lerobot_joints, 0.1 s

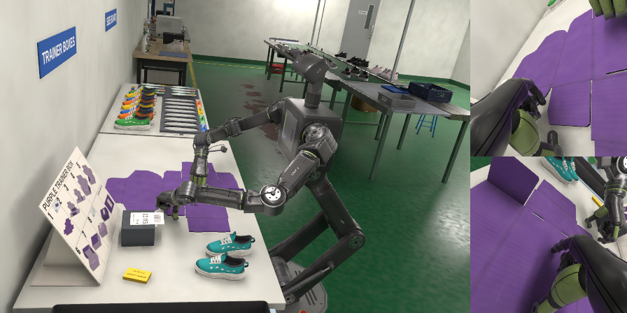R joints 53 30 -66 93 79 -60 -34, 451 -15 10, 1 5 -100, 10 99 5, 81, tips 15 -22 117, 15 105 124, 6 43 74, -10 40 66, -22 39 59. L joints 51 37 -51 65 95 -54 -54, 595 190 8, 10 -18 -98, -51 84 -21, 28, tips 16 -17 107, 16 -77 107, 6 -44 74, -10 -40 66, -21 -39 59. Torso joints 394. Base. Camera 637 1528 839, -19 -90 -39, -98 15 12
{"right_j1.pos": 53.1, "right_j2.pos": 29.8, "right_j3.pos": -66.3, "right_j4.pos": 93.0, "right_j5.pos": 79.2, "right_j6.pos": -59.8, "right_j7.pos": -33.7, "right_grip.pos": 84, "right_thumb_x.pos": 14.9, "right_thumb_y.pos": -21.5, "right_thumb_z.pos": 117.1, "right_index_x.pos": 15.2, "right_index_y.pos": 105.0, "right_index_z.pos": 123.6, "right_middle_x.pos": 6.1, "right_middle_y.pos": 43.2, "right_middle_z.pos": 74.3, "right_ring_x.pos": -10.0, "right_ring_y.pos": 40.0, "right_ring_z.pos": 66.1, "right_little_x.pos": -21.6, "right_little_y.pos": 38.6, "right_little_z.pos": 59.4, "left_j1.pos": 51.2, "left_j2.pos": 36.7, "left_j3.pos": -51.1, "left_j4.pos": 65.2, "left_j5.pos": 95.2, "left_j6.pos": -53.8, "left_j7.pos": -53.5, "left_grip.pos": 29, "left_thumb_x.pos": 15.7, "left_thumb_y.pos": -16.9, "left_thumb_z.pos": 106.6, "left_index_x.pos": 16.3, "left_index_y.pos": -76.8, "left_index_z.pos": 107.3, "left_middle_x.pos": 6.1, "left_middle_y.pos": -43.6, "left_middle_z.pos": 73.9, "left_ring_x.pos": -9.8, "left_ring_y.pos": -40.1, "left_ring_z.pos": 65.9, "left_little_x.pos": -21.5, "left_little_y.pos": -39.0, "left_little_z.pos": 59.4, "t1.pos": 394.0, "forward.pos": 0.0, "left.pos": 0.0, "turn_left.pos": 0.0}

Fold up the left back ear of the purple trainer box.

{"right_j1.pos": 52.3, "right_j2.pos": 29.5, "right_j3.pos": -67.5, "right_j4.pos": 91.6, "right_j5.pos": 77.9, "right_j6.pos": -59.9, "right_j7.pos": -33.6, "right_grip.pos": 68, "right_thumb_x.pos": 18.0, "right_thumb_y.pos": -16.3, "right_thumb_z.pos": 119.4, "right_index_x.pos": 15.7, "right_index_y.pos": 90.9, "right_index_z.pos": 126.8, "right_middle_x.pos": 6.1, "right_middle_y.pos": 43.2, "right_middle_z.pos": 74.2, "right_ring_x.pos": -9.9, "right_ring_y.pos": 39.7, "right_ring_z.pos": 66.2, "right_little_x.pos": -21.4, "right_little_y.pos": 38.5, "right_little_z.pos": 59.4, "left_j1.pos": 51.2, "left_j2.pos": 36.6, "left_j3.pos": -51.1, "left_j4.pos": 64.8, "left_j5.pos": 95.3, "left_j6.pos": -53.9, "left_j7.pos": -53.9, "left_grip.pos": 29, "left_thumb_x.pos": 15.6, "left_thumb_y.pos": -16.7, "left_thumb_z.pos": 106.6, "left_index_x.pos": 16.3, "left_index_y.pos": -76.9, "left_index_z.pos": 107.3, "left_middle_x.pos": 6.1, "left_middle_y.pos": -43.5, "left_middle_z.pos": 73.9, "left_ring_x.pos": -9.9, "left_ring_y.pos": -40.1, "left_ring_z.pos": 65.7, "left_little_x.pos": -21.3, "left_little_y.pos": -39.1, "left_little_z.pos": 59.5, "t1.pos": 393.5, "forward.pos": -0.2, "left.pos": 0.0, "turn_left.pos": 0.0}
